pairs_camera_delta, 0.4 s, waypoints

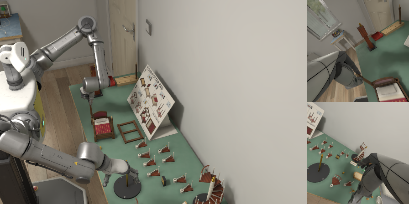R -140 321 1286, -3 77 63, 97 -14 21, 104, tips 9 -10 133, 25 112 135, 7 113 135, -11 113 131. L -380 -1 1868, -3 78 63, 50 56 -67, 0, tips 17 -39 134, 17 -63 135, 7 -47 77, -11 -43 68. Base. Camera 1376, 3 -77 -63

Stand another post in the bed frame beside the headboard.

R: position x=+0 y=+0 z=+0 | L: position x=+0 y=+6 z=+5 rotation rx=-0.4 ry=+0.0 rz=-0.1 grip=+1 thumb thumb_x=-1 thumb_y=-3 thumb_z=-1 index index_x=+0 index_y=+2 index_z=-1 middle middle_x=+0 middle_y=+0 middle_z=+0 ring ring_x=+0 ring_y=+0 ring_z=+0 | base forward=+0 left=+0 turn_left=+0.0
